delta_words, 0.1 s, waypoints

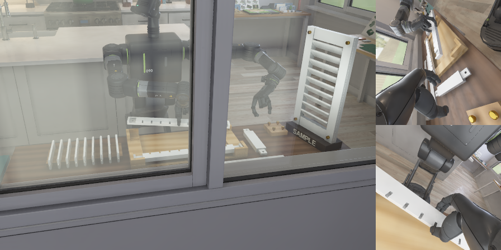R -36 772 1594, -4 100 -1, -3 1 100, 37, tips 15 21 124, 23 72 125, 7 72 125, -10 43 56, -22 42 51. L 383 745 1638, 16 91 -39, 92 0 39, 61, tips 15 -9 124, 24 -85 126, 6 -85 125, -10 -40 66, -22 -39 60. Base. Camera 1653, 1 45 89, 100 -1 0

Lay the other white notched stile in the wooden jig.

R right 1 up 1 away 7 ccw 5 close 15t504541484i498479494m499479492r500499500l500500500 L near 1 ccw 1 close 1t500500500i500500500m500500500r500500500l501500499 B500499500
